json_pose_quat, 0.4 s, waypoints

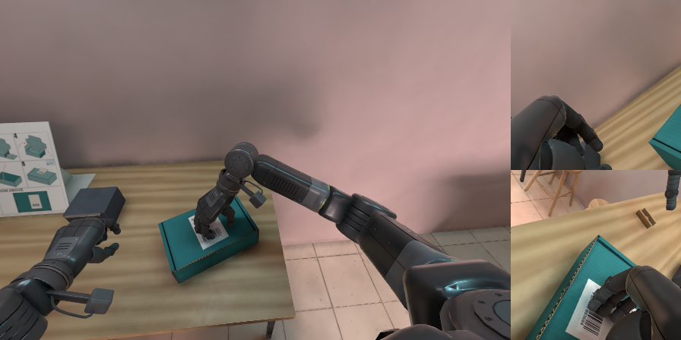R 415 -50 88, 2 -10 -99, -16 98 -10, 40, tips 15 19 124, 21 73 125, 4 75 125, -12 75 121, -28 77 109. L 413 177 176, 48 -13 -87, -83 24 -50, 7, tips 15 -31 125, 15 -63 125, 7 -44 74, -10 -40 66, -22 -39 60. Base. Camera 77 -27 612, 69 -25 -68, -34 -94 1
{"right": {"position": [0.415, -0.050, 0.088], "rotation": [0.005, -0.082, 0.995, -0.050], "gripper": 0.040, "thumb": [0.015, 0.019, 0.124], "index": [0.021, 0.073, 0.125], "middle": [0.004, 0.075, 0.125], "ring": [-0.012, 0.075, 0.121], "little": [-0.028, 0.077, 0.109]}, "left": {"position": [0.413, 0.177, 0.176], "rotation": [0.158, -0.583, 0.770, -0.204], "gripper": 0.007, "thumb": [0.015, -0.031, 0.125], "index": [0.015, -0.063, 0.125], "middle": [0.007, -0.044, 0.074], "ring": [-0.010, -0.040, 0.066], "little": [-0.022, -0.039, 0.060]}, "base": [0.000, 0.000, 0.000]}

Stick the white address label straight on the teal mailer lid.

{"right": {"position": [0.422, -0.076, 0.123], "rotation": [0.005, -0.082, 0.995, -0.053], "index": [0.021, 0.075, 0.126], "ring": [-0.013, 0.075, 0.121]}, "left": {"position": [0.413, 0.177, 0.175], "thumb": [0.015, -0.031, 0.124], "ring": [-0.010, -0.040, 0.065], "little": [-0.021, -0.039, 0.059]}}
